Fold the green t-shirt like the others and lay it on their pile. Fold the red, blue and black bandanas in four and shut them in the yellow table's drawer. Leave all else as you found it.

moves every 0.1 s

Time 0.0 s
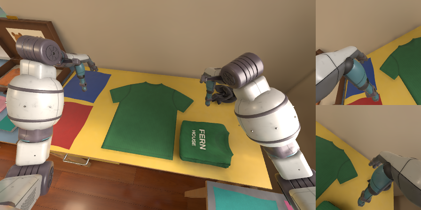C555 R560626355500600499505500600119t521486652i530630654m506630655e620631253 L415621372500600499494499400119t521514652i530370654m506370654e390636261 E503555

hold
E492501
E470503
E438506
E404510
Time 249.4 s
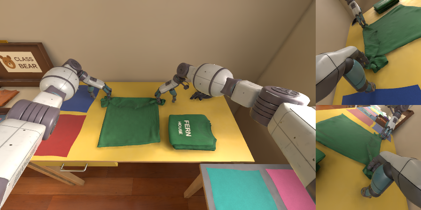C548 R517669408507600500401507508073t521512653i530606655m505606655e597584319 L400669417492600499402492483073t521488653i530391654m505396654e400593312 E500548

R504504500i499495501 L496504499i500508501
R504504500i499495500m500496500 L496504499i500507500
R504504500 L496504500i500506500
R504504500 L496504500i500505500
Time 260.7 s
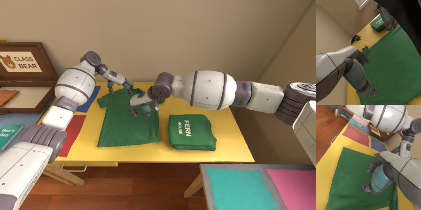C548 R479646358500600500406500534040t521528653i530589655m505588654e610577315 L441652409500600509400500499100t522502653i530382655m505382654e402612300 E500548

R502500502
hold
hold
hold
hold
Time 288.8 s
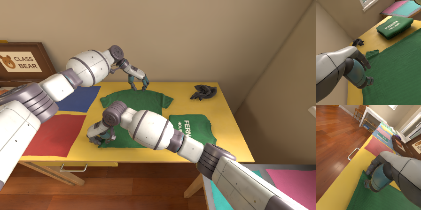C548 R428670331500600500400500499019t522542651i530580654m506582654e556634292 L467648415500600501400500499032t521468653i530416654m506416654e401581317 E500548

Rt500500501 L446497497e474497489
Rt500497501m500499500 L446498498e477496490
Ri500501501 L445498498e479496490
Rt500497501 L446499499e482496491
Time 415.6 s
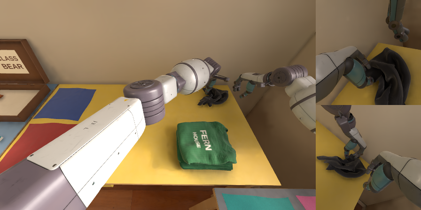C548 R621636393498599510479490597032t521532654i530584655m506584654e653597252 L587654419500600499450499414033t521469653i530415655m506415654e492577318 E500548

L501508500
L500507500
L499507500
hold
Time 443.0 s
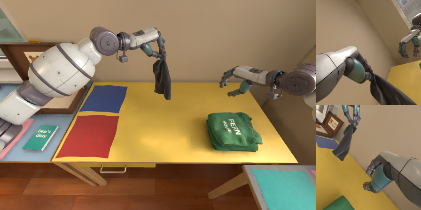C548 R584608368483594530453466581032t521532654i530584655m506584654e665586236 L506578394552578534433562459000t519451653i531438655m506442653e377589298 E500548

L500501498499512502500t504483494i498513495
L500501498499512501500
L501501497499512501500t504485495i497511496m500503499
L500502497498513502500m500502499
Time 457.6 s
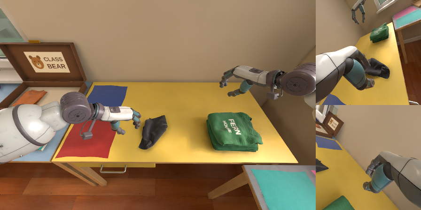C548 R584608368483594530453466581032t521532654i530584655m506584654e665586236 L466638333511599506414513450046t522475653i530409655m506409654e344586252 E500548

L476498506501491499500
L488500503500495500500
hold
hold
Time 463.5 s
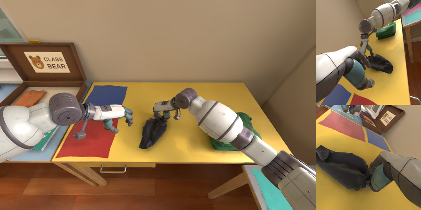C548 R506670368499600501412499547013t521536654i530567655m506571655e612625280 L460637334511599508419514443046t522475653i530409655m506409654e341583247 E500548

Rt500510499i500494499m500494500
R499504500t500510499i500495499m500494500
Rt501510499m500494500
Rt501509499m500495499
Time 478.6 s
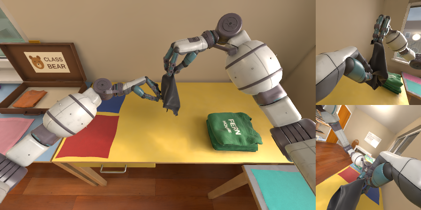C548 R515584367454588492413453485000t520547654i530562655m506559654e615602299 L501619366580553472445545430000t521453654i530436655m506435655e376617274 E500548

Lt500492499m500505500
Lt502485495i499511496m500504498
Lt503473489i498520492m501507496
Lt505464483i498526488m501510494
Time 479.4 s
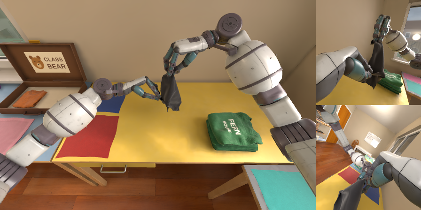C548 R515584367454588492413453485000t520547654i530562655m506559654e615602299 L501619366580553472445545430000t519448653i530438655m505441653e376617274 E500548

hold
hold
hold
hold
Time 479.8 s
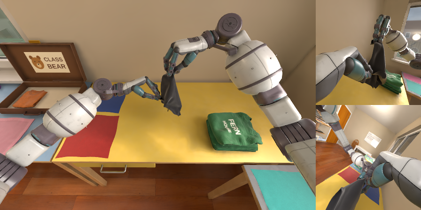C548 R515584367454588492413453485000t520547654i530562655m506559654e615602299 L501619366580553472445545430000t519448653i531438655m505441653e376617274 E500548

hold
hold
hold
hold
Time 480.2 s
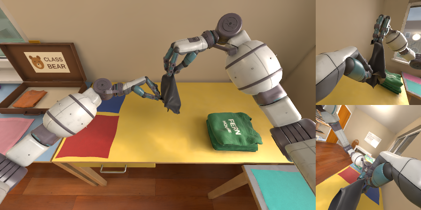C548 R515584367454588492413453485000t520547654i530562655m506559654e615602299 L501619366580553472445545430000t519448653i531438655m505441653e376617274 E500548

hold
hold
hold
hold
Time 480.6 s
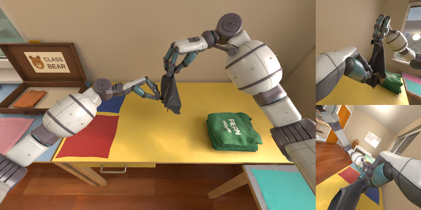C548 R515584367454588492413453485000t520547654i530562655m506559654e615602299 L501619366580553472445545430000t519448653i531438655m505441653e376617274 E500548

hold
hold
hold
hold
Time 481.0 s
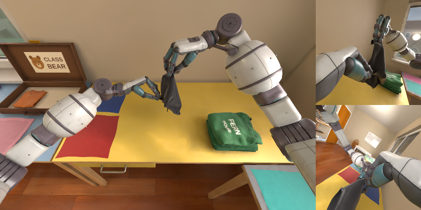C548 R515584367454588492413453485000t520547654i530562655m506559654e615602299 L501619366580553472445545430000t519448653i531438655m505441653e376617274 E500548

hold
hold
hold
hold
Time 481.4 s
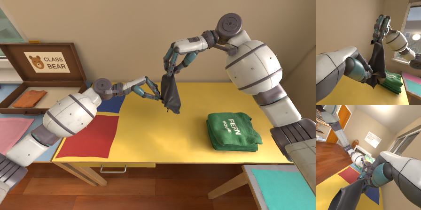C548 R515584367454588492413453485000t520547654i530562655m506559654e615602299 L501619366580553472445545430000t519448653i531438655m505441653e376617274 E500548

hold
hold
hold
hold
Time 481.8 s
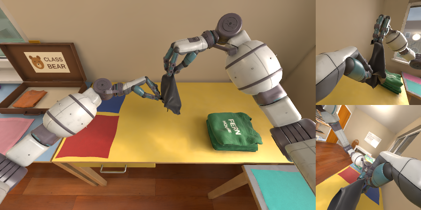C548 R515584367454588492413453485000t520547654i530562655m506559654e615602299 L501619366580553472445545430000t519448653i531438655m505441653e376617274 E500548

hold
hold
L492497500505500499500e496500496
R500501500 L485494500510500498500
L481492499512500498500
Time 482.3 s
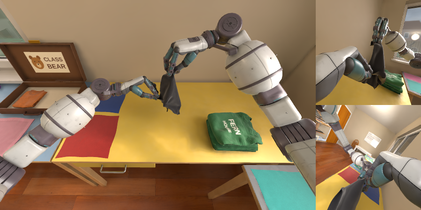C548 R515584367454588492413453485000t520547654i530562655m506559654e615602299 L498618366581554476446550433000t519447653i531438655m505441653e374617272 E500548

R499501500 L483492499512500498500
R500502500 L484492499512501498500
L485493499512501498500
R501502500 L486492499512501498500
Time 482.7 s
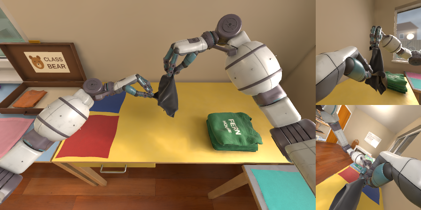C548 R515585367454588492413453485000t520547654i530562655m506559654e615603299 L491615366582555485447562442000t518447653i531438655m505441653e374620267 E500548

R500501500 L487492499512500498500
R500502500 L488492499512500499500
R500502500500501500500 L488492499512500500500e496501494
R500502500 L489491499512499501500e495498495
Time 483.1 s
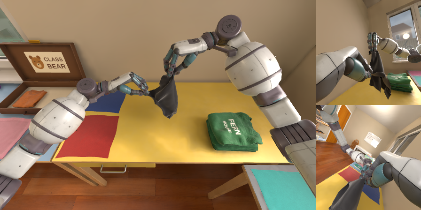C548 R515585367454588492413453485000t520547654i530562655m506559654e615603299 L486612366583556494448572454000t519447653i531438655m505440653e374622263 E500548

R500501500500502500500 L490491499511499502500
R500501500 L491490499512499502500
R500502499500502500500 L490491499512500501500
R500503500500502500500 L491492499512500501500
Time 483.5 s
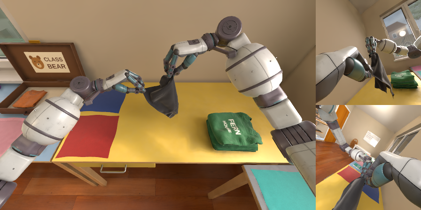C548 R515586367454588493413453487000t520547654i530562655m506559654e616604298 L482608366581558505447577466000t518447653i531438655m505440653e372622261 E500548

R500503500500502500500 L492491499512499501500
R500503500 L492489499512499502500
R500502499500502500500 L493489499511499502500
R500502500500502500500 L492489499511500501500
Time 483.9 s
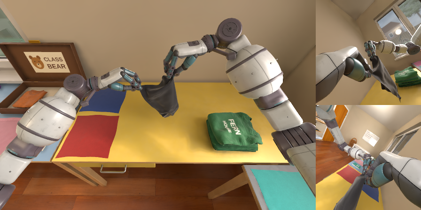C548 R515587367453588494412453489000t520547654i530562655m506559654e617605297 L478604366580558516445581478000t518447652i531438655m505440653e372623259 E500548

R501503500500502500500 L493489499509502501500
R500503500500503500500 L493486500506507500500e501495511
R500504500500504500500 L494485502502510500500
R500505500500504500500 L494485502500512500500
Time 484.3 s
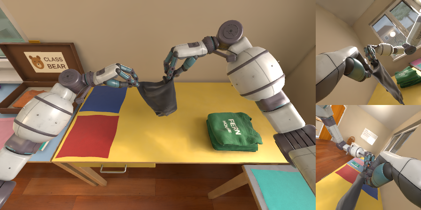C548 R515588367453588496412453493000t520547654i530562655m506559654e618605295 L475599366581557515444582490000t518446652i531438655m505440653e372621262 E500548

R500505500500503501500 L495484502500512500500
R500504499500502501500 L496486502500510500500
R500503499500502500500 L498491502499507500500
L499495501
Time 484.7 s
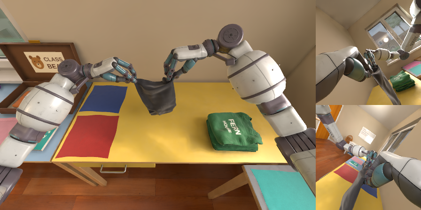C548 R515590367453588498412453496000t520547654i530562655m506559654e619607293 L474593366582557504443582497000t518447652i531438655m505440653e374618269 E500548

R500500500
hold
hold
hold
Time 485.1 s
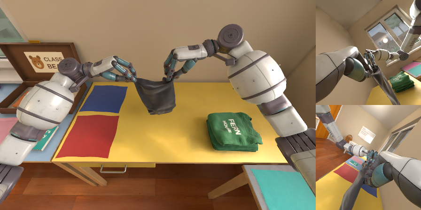C548 R515590367453588498412453497000t520547654i530562655m506559654e619607293 L474593367582557503443582497000t518447652i531438655m505440653e375618270 E500548

hold
hold
hold
hold
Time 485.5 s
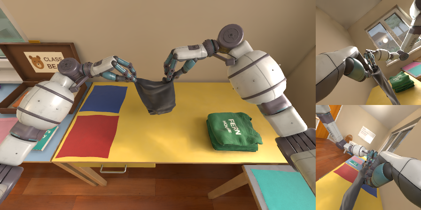C548 R515590367453588498412453497000t520547654i530562655m506559654e619607293 L474593367582557503443582497000t518447652i531438655m505440653e375618270 E500548

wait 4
Rt505533486i499480491m501493496
R500499500t503515493i500496497m500506499e503497500
Rt502494498i500515500m499517501
R500498500t502486500i501520500m499523502
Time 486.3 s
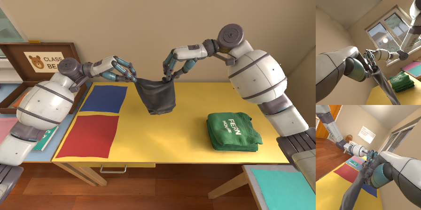C548 R515590367453588498412453497000t520548652i530566654m506566653e620606293 L474593367582557503443582497000t518447652i531438655m505440653e375618270 E500548

R500498500t502482501i500520500m500517501
Rt500489501i500511500m500509500
R500498500t500497500i500503500
hold
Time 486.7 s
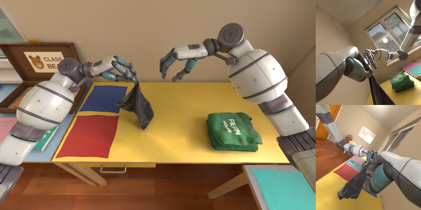C548 R515589367453588498412453497031t522532653i530584654m506584654e620606293 L474593366582557503443582497000t518447652i531438655m505440653e375618270 E500548

R500498500i500499500
Rm500499500
R500499500
hold
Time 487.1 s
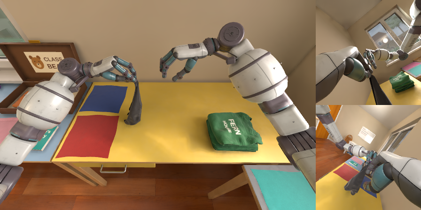C548 R515588367453588498412453497030t522532653i530583654m506583654e620605293 L474593367582557503443582497000t518447652i531438655m505440653e375618270 E500548

hold
hold
hold
hold
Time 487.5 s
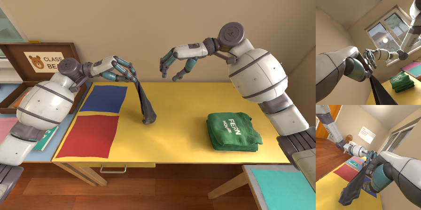C548 R515588367453588498412453497030t522532653i530583654m506583654e620605293 L474593367582557503443582497000t518447652i531438655m505440653e375618270 E500548

hold
hold
R515503497500504502500 L501493499500497502500
R530506494500508503500 L502485499500494503500
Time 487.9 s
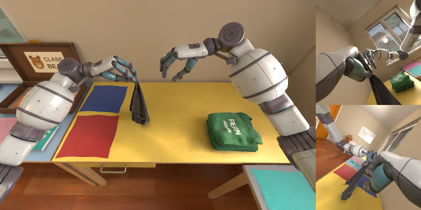C548 R517589367453588499412453498030t522533653i530583654m506583654e621606291 L474592366582558504443582497000t518447652i531438655m505440653e374618270 E500548

R539510490501510504500 L504479498500492503500
R536513488501511505500 L505478498500491503500
R524521487501513507500 L504480500500491503500e485485497
R510528486502513509500 L503481501500492502500e486485498
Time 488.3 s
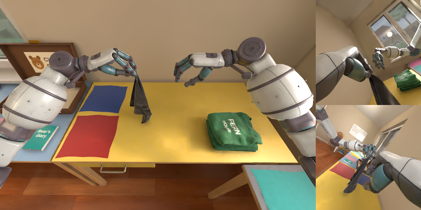C548 R530594363447584508416446511030t522533653i530583654m506583654e632611275 L475584367578562513439579489000t518446652i531438655m505440653e368613269 E500548

R502534484503513510500 L503484501500494501500e490488500
R500537483503512510500 L503487500500495501500
R500538484503511510500 L503488500500496501500
R499538485503509509500 L503490501500496501500
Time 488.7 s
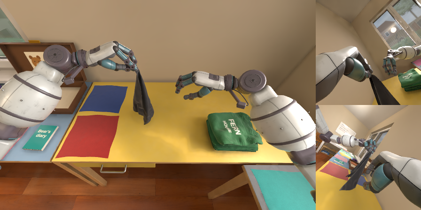C548 R530608357438576521428435522030t522533653i530583654m506583654e635623253 L476578367575563519439578485000t518446652i531438655m505440653e365608269 E500548

R498539486503508508500e492525454 L503493501500496500500
R497539487503508507500 L502495501500496500500
R496538487502508506500 L502496500500497500500
R496536487502507506500 L502497500500497501500
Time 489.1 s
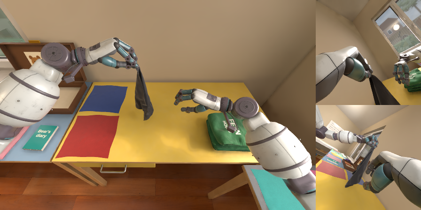C548 R529623352434568531438427528030t522533653i530583654m506583654e631634235 L477576368574563523439577482000t518446652i531438655m505440653e363606268 E500548

R497529490502506505500
R498521493501504503500
R499509497 L500500501500499500500
hold
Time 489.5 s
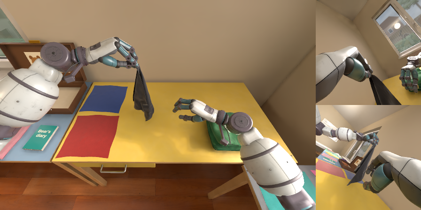C548 R528631349432564536443423530030t522533653i530583654m506583654e625639225 L478575368573564524439577480000t518446652i531438655m505440653e362605268 E500548

hold
R500501500
hold
hold
